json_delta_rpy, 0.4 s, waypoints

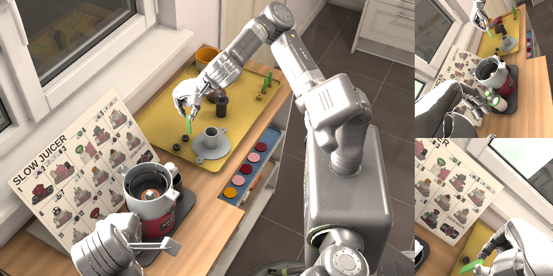R 430 -220 1067, -1 0 -100, 92 -39 -1, 0, tips 15 36 124, 16 57 125, 7 45 63, -10 43 56, -22 42 50. L 461 260 1153, 0 0 -100, -20 98 0, 32, tips 15 -23 124, 24 -70 125, 6 -70 125, -10 -40 66, -22 -39 59. Base. Camera 261 667 1957, 8 -67 -74, -99 -13 0

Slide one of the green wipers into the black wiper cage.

{"right": {"position": {"x": 54.0, "y": 135.6, "z": 16.2}, "rotation": {"roll": 0.3, "pitch": -0.2, "yaw": 0.3}, "thumb": {"thumb_x": 1.9, "thumb_y": 14.4, "thumb_z": -4.7}, "index": {"index_x": 2.2, "index_y": -14.7, "index_z": -5.7}, "middle": {"middle_x": -0.1, "middle_y": -0.4, "middle_z": 0.3}, "ring": {"ring_x": -0.1, "ring_y": -0.2, "ring_z": 0.2}, "little": {"little_x": 0.4, "little_y": 0.0, "little_z": 0.0}}, "left": {"position": {"x": -0.3, "y": 1.4, "z": -0.2}, "thumb": {"thumb_x": -0.1, "thumb_y": -0.1, "thumb_z": 0.0}, "index": {"index_x": 0.0, "index_y": 0.1, "index_z": 0.0}, "ring": {"ring_x": -0.1, "ring_y": 0.0, "ring_z": 0.1}, "little": {"little_x": 0.7, "little_y": 0.0, "little_z": -0.7}}, "base": {"forward": 0.1, "left": 0.0, "turn_left": 0.0}}
